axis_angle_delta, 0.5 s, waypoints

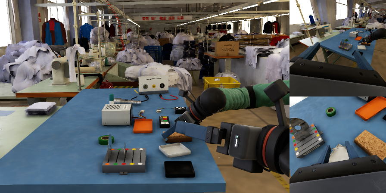R 799 -217 72, 73 -22 -64, -29 -96 0, 47. L 700 279 256, 70 -71 -7, -70 -66 -28, 110. Camera 737 791 432, 14 -97 -22, -99 -14 -2

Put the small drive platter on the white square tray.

right position: -0.2 0.1 -2.5; gripper: 4.3
left position: 0.0 0.0 0.0; rotation: -0.34 -0.92 -0.19 0.1
